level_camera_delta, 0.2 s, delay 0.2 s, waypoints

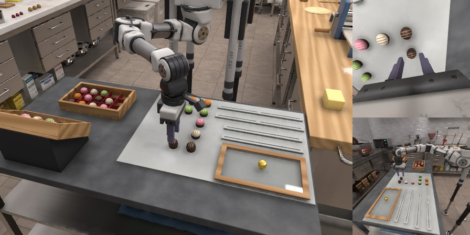R -9 542 661, -1 100 1, -28 1 -96, 41. Base. Camera 603, 0 59 81, 100 0 0

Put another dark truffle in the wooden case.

R500510500500501501495 B500500500
